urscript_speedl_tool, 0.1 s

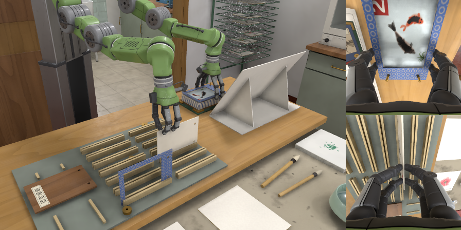R -9 518 838, 8 99 -11, 60 -14 -79, 0, tips 19 -8 147, 18 8 147, -18 8 147, -18 -8 147. L 186 593 1308, -1 100 0, -61 -1 80, 120, tips 19 69 147, 18 -67 147, -18 -67 147, -18 68 147. Base. Camera 651, 1 49 87, 100 -2 0

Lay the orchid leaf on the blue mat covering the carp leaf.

speedl(in_tool([0.016, -0.010, -0.058, 0.00, 0.00, 0.00]), a=5) # right
rq_move(255) # right
set_thumb([0.000, 0.058, -0.035]) # right
set_index([0.000, -0.086, -0.052]) # right
set_middle([0.000, -0.082, -0.055]) # right
set_ring([0.000, 0.084, -0.051]) # right
speedl(in_tool([0.000, 0.000, 0.000, 0.00, 0.00, 0.00]), a=5) # left
rq_move(12) # left
set_thumb([0.000, 0.024, -0.001]) # left
set_index([0.000, -0.011, -0.010]) # left
set_middle([0.000, -0.011, -0.010]) # left
set_ring([0.000, 0.025, -0.002]) # left
set_base([0.000, 0.000, 0.00])
